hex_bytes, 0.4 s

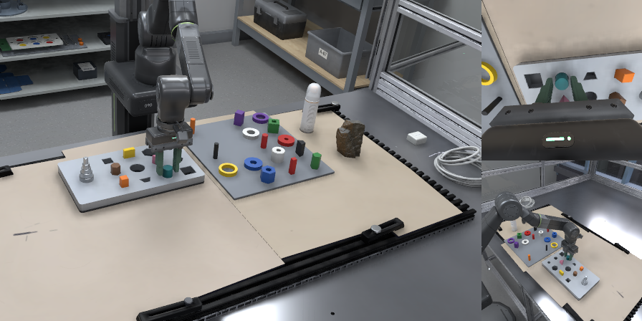R -102 852 1259, -1 100 -1, -87 -1 -50, 35. Base. Camera 1732, 6 54 84, 99 -10 0

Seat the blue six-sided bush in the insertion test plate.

8B361F67A8057F98D7867800800800
